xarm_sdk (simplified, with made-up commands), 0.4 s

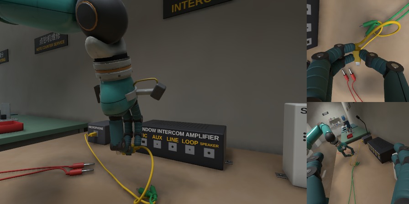R 482 -215 343, 19 98 -7, 94 -20 -29, 126, tips 0 -75 146, 12 74 147, -12 74 147. L 427 235 105, 36 8 -93, -88 -29 -37, 5, tips 0 10 142, 12 -12 145, -12 -13 146. Base. Head 29 2. Camera 181 44 207, 87 48 -3, 48 -88 0
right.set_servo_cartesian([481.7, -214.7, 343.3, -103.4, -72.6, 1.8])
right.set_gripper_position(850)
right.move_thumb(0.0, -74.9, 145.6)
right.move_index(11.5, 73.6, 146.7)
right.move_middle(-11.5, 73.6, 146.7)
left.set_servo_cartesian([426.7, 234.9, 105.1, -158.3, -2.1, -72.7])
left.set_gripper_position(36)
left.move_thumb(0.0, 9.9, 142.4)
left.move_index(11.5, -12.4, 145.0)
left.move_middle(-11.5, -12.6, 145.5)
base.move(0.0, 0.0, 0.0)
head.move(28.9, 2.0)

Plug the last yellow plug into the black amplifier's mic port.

right.set_servo_cartesian([481.8, -214.7, 343.2, -103.4, -72.6, 1.8])
left.set_servo_cartesian([444.5, 250.9, 116.7, -159.7, 15.2, -87.6])
left.set_gripper_position(0)
left.move_thumb(0.0, -11.1, 130.4)
left.move_index(11.5, 6.7, 136.6)
left.move_middle(-11.5, 8.2, 136.1)
base.move(-0.1, 0.1, 0.0)
